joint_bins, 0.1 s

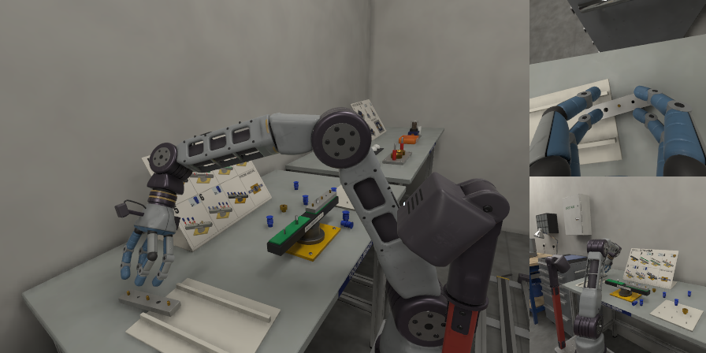R joints -25 19 84 37 73 19, 775 374 72, -13 57 -81, 98 -2 -18, 46, tips 19 -31 147, 18 31 146, -18 31 146, -18 -31 146. Torso joints 113. Base. Camera 254 590 424, 59 -75 -30, -80 -60 -8

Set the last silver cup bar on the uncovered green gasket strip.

121 132 120 110 133 174 94 128 128 128 128 128 128 128 128 128 128 128 128 128 128 128 128
